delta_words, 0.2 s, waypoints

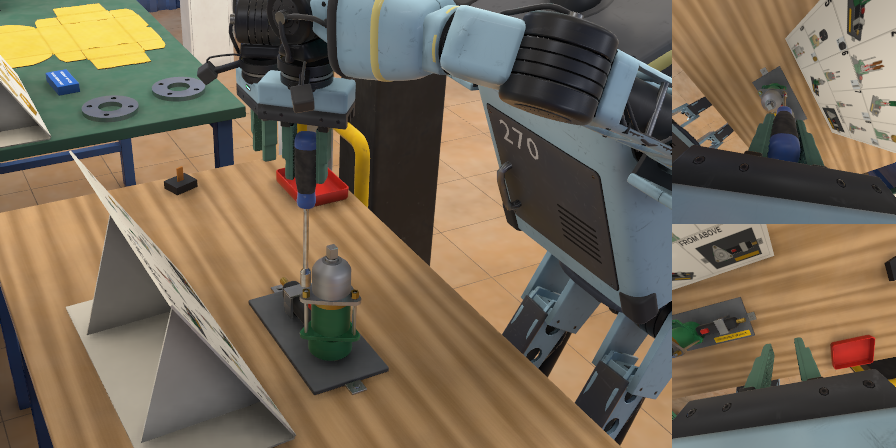R -101 637 1292, 0 100 0, -44 0 90, 30. L -27 534 1020, 0 100 -1, -97 0 26, 29. Base. Camera 849, 1 51 86, 100 -2 0

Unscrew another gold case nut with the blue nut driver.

R right 0 tipaway 0 L left 1 near 1 cw 54 close 29 B500500500
